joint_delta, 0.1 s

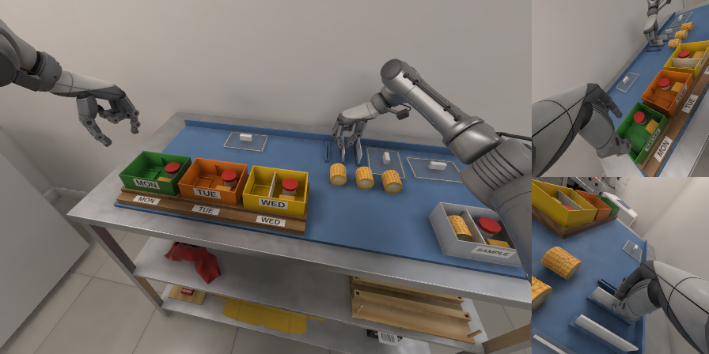R joints 68 44 -41 57 102 -81 -57, 779 -262 54, 1 5 -100, 21 98 5, 0, tips 17 44 134, 25 58 135, 7 59 135, -11 44 63. L joints 84 94 -69 123 99 -54 16, 586 325 214, 0 0 -100, -82 58 0, 28, tips 14 -20 134, 16 -82 135, 7 -47 80, -11 -44 71. Torso joints 632. Base. Head 0 42. Camera 140 1 487, 74 0 -67, 0 -100 0

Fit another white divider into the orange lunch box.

R508506496507507497509500t502517493i498492497m500493497r500501498 L499500500501499501500499t500500500i500501500m500500499r500500500 B500500500
